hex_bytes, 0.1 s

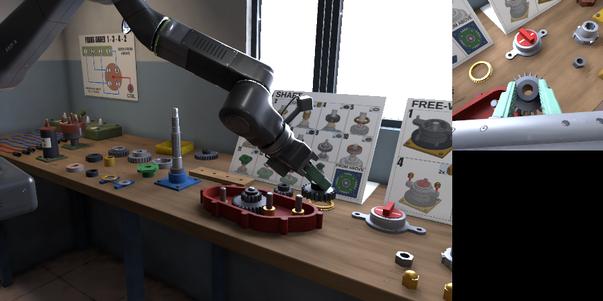R 188 246 682, 69 68 23, 31 0 -95, 32. Base. Camera 372, 0 26 97, 100 0 0

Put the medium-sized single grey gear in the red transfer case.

79A70D78F81E7FE7E2E7A800800800
